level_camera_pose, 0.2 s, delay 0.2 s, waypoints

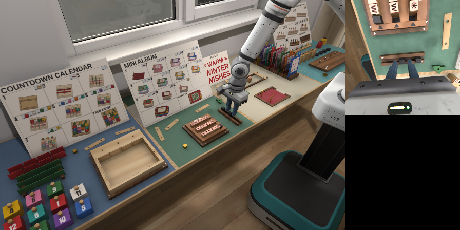R 256 638 766, -1 100 0, -55 0 83, 27. Base. Camera 1416, -2 65 76, 100 3 0
R564660441499600500445500583027 B500500500

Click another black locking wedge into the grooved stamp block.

hold
